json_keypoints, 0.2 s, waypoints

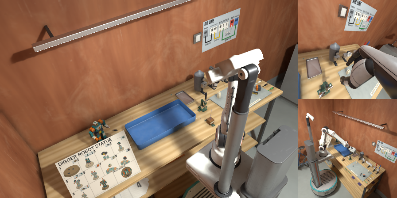R 492 -395 233, 27 14 -95, 57 -82 4, 31, tips 21 30 177, 21 103 179, 9 62 105, -14 57 94, -30 56 85. Base. Camera -339 650 1251, 66 -37 -65, -58 -81 -12
{"arm": {"points": [459.5, -411.4, 347.3, 477.8, -373.7, 232.0, 506.9, -415.3, 234.2], "thumb": [21.0, 30.3, 176.9], "index": [21.3, 103.0, 178.5], "middle": [8.9, 61.6, 105.3], "ring": [-14.1, 57.2, 93.9], "little": [-30.2, 55.6, 84.8]}, "base": [0.0, 0.0, 0.000]}

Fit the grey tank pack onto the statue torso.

{"arm": {"points": [442.6, -467.3, 340.4, 458.6, -432.7, 223.8, 488.2, -473.7, 226.7], "thumb": [20.9, 29.8, 176.9], "index": [21.1, 103.7, 178.5], "middle": [8.8, 61.6, 105.4], "ring": [-14.1, 57.2, 93.5], "little": [-29.8, 55.7, 84.7]}}
